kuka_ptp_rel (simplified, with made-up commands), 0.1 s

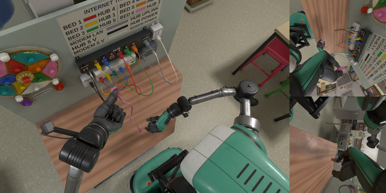R joints 87 58 -88 132 103 -30 -94, 387 34 139, 57 56 -60, -70 71 0, 17, tips 15 25 125, 15 69 125, 6 44 75, -10 41 66, -21 39 60. L joints 127 61 -54 98 -60 90 2, 447 171 575, 57 -82 -1, 1 -1 100, 1, tips 17 -34 124, 16 -56 125, 7 -45 62, -10 -43 56, -22 -42 51. Torso joints 192. Base. Camera 237 261 1099, 28 -29 -92, -55 -83 9

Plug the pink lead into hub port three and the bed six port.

L: GRIP(0.0)
